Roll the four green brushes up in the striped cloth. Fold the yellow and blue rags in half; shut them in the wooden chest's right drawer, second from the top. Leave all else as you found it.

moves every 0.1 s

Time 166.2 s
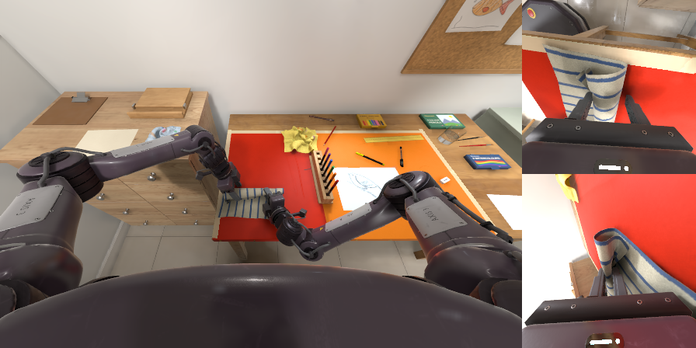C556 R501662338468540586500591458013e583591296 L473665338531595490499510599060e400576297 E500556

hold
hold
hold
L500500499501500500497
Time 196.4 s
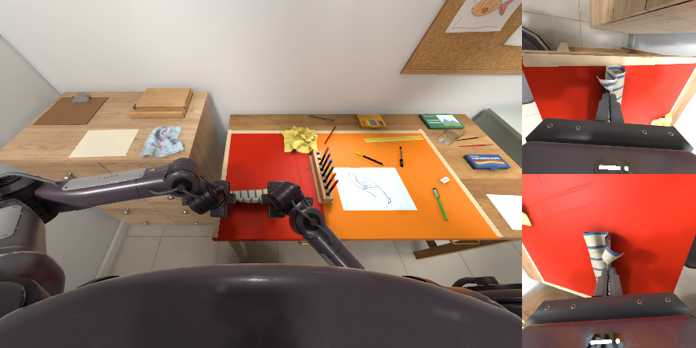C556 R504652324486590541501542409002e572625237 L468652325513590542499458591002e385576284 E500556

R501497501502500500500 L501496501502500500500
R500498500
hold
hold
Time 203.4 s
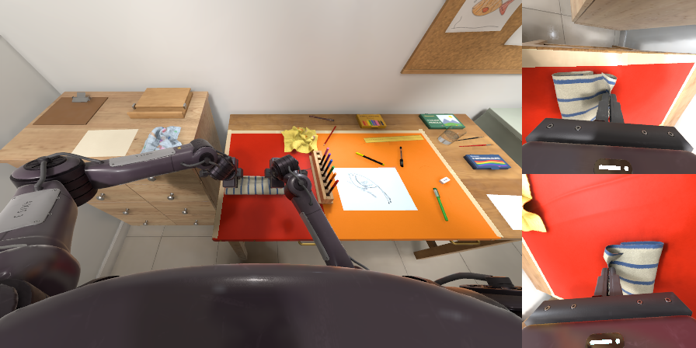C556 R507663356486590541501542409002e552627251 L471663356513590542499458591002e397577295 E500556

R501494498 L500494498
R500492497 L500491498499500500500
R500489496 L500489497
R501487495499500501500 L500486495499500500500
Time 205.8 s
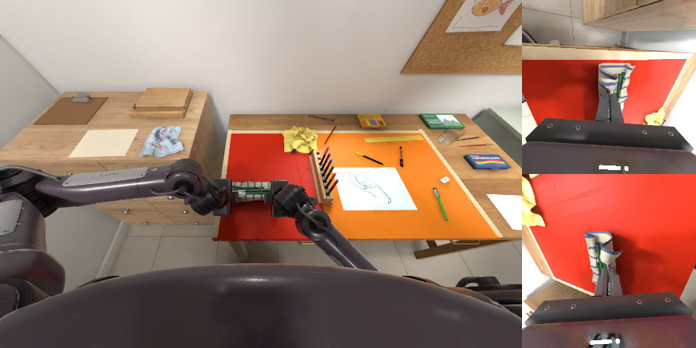C556 R507650325485586549501549413002e578624238 L470650326514587548499452588002e386574287 E500556

R500507485504499500500 L500507485504500501500
R500508486504499500500 L500507486504500500500
R499508486503500500500 L501509486504501500500
R499509486503500500500e523482526 L501509487504501500500
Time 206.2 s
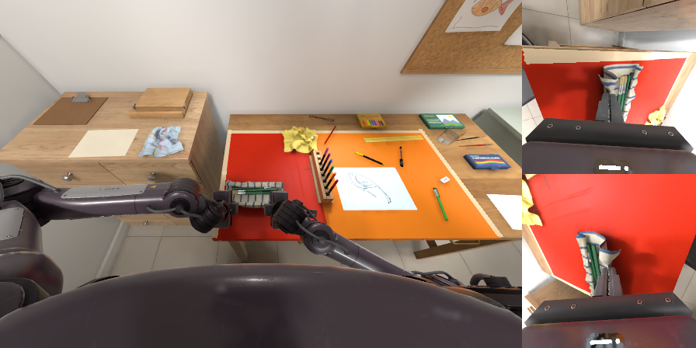C556 R506654319485583553501554416002e593616247 L470654320513584553500447585002e384576283 E500556

R499510487504500500500e520480529 L500509487504500499500
R499510486504500500500 L500510487504500499500
R500511486503500500500 L500510487504500500500
R500512486503500500500 L501510488504500500500e507491514
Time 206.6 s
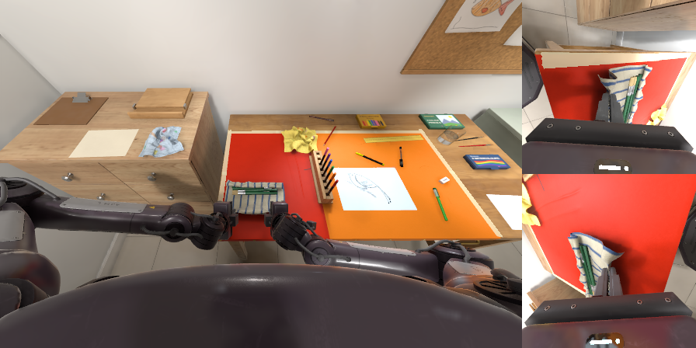C556 R506659314485580558501559419002e600607262 L470659314513581557500442582002e383575282 E500556

R500512486502500500500 L501510489503500500500e512490520
R500510489502500500500 L501509491503500500500e515493520
R500508489502499500500 L500508491e515494518
R500506492 L499506493502500500500e512497513
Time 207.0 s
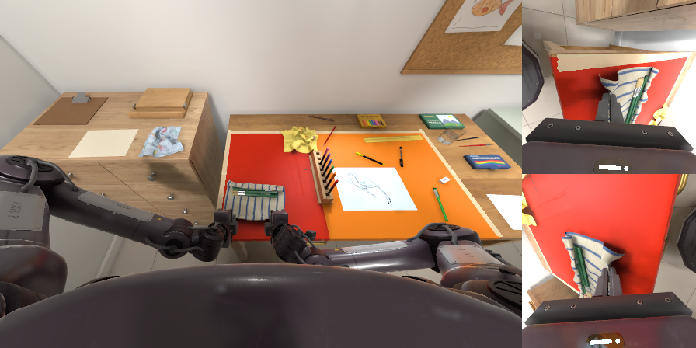C556 R507663310485578560501561421002e599604271 L470663310513579560500439579002e389571290 E500556

R500504494501500499500 L500504495
hold
R500500498
hold
hold
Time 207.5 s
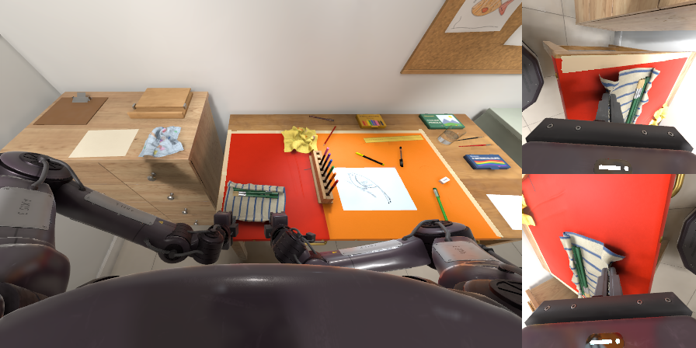C556 R507664309485578561501562421002e597604273 L470664310513578561500439579002e391571293 E500556

hold
hold
hold
R499499498
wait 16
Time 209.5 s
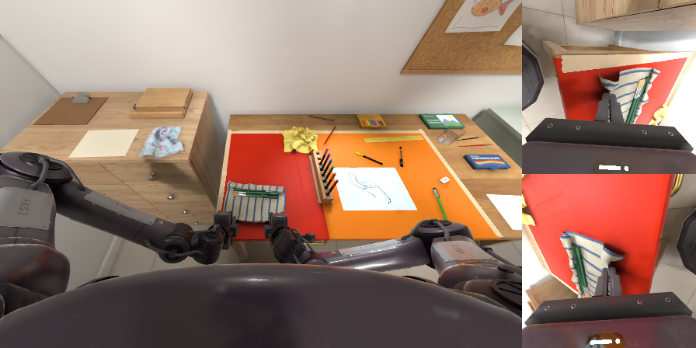C556 R506664309485578561501562421002e597604273 L470664310513578561500439579002e391571293 E500556

R500499498500500501500e501495505
Re502486517
R500499499e501480523
Re500479523
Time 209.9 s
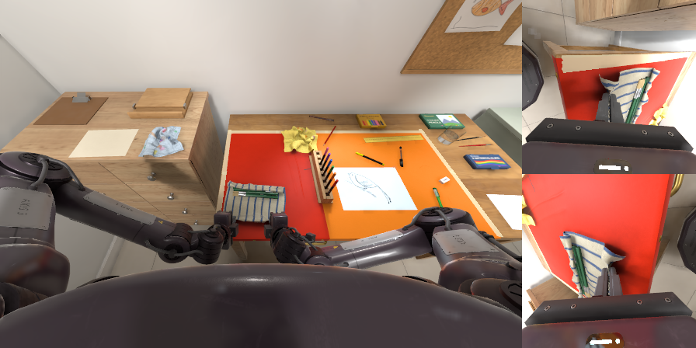C556 R506664309485578561501562422002e597598280 L470664310513578561500439579002e391571293 E500556

Re499481520
Re499483516
Re498478520
Re495470528
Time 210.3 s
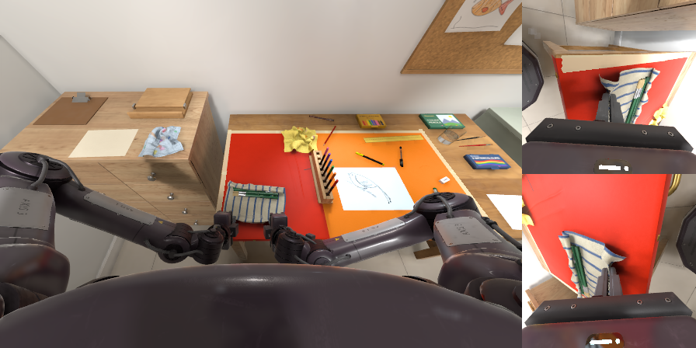C556 R506664309485578561501562421002e595590289 L470664310513578561500439579002e391571293 E500556

Re498482514
Re496484513
Re495487511
Re495492508
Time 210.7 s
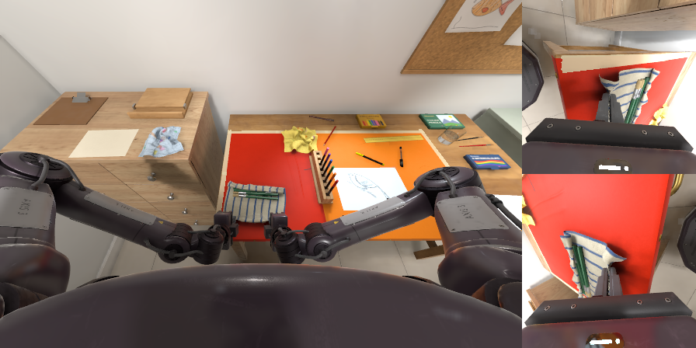C556 R506664308485578561501562421002e593583295 L470664310513578561500439579002e391571293 E500556

Re493492509
Re491492509
Re489493509
Re487493509
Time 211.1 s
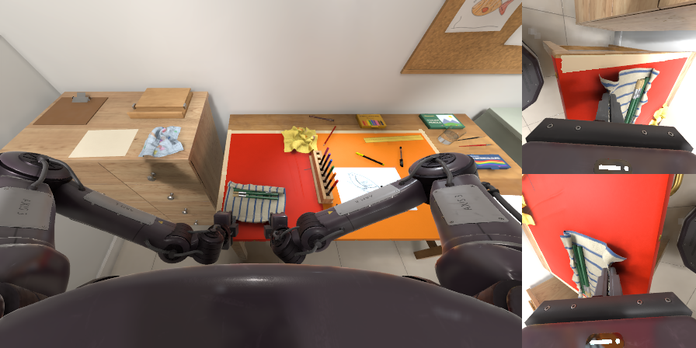C556 R506664308484578561501562421002e589578300 L470664310513578561500439579002e391571292 E500556

Re485493511
Re482492511
Re480491511
Re476489513
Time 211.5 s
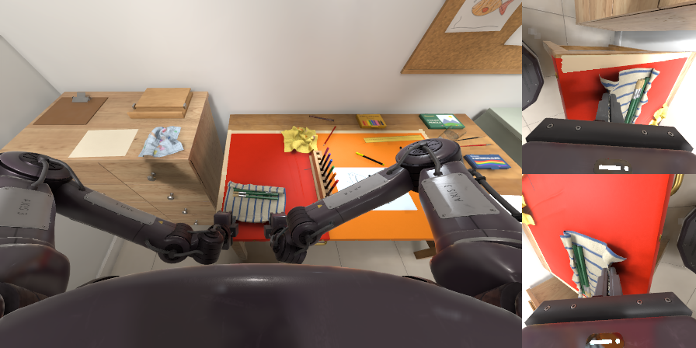C556 R506664308484578561501562421002e581574306 L470664310513578561500439579002e391571292 E500556

Re479490510
hold
hold
hold
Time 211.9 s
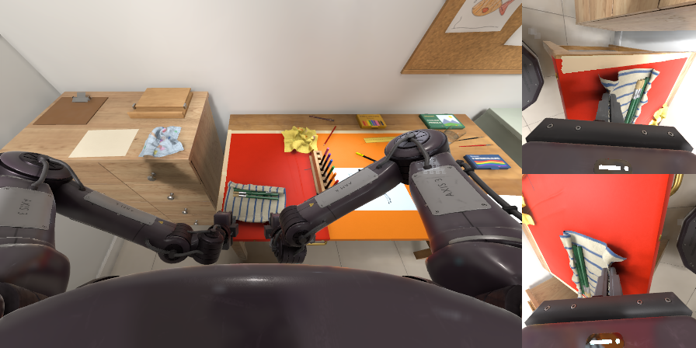C556 R506664308485578561501562421002e576572308 L470664310513578561500439579002e391571292 E500556

R501499500
hold
hold
hold
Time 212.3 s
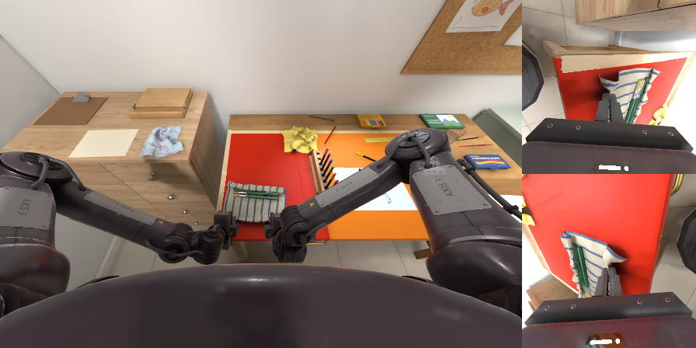C556 R506664309485578561501562421002e576571308 L470664310513578561500439579002e391571292 E500556

hold
R500500499501500500516 L500500498500500500516
hold
R500499499
hold
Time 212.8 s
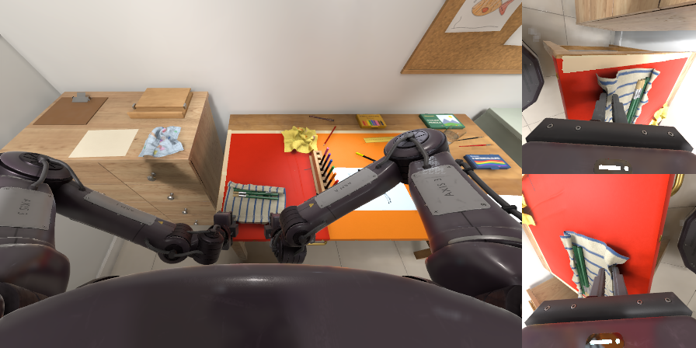C556 R506664309485578561501562422018e575571308 L470664309513578561500439579017e391571292 E500556

hold
hold
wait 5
R501499500
hold
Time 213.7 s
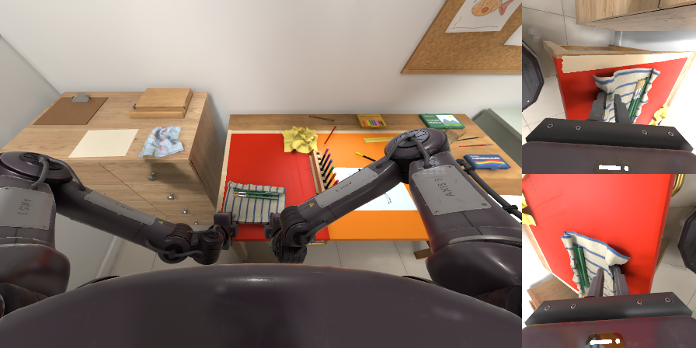C556 R506664309485577561501562422018e575571309 L470664309513578561500439579018e391571293 E500556

hold
R500497496499500500500 L502497497
R501494494498500500500 L503494494499500500500
R502492495497501500500 L506491494497500499500
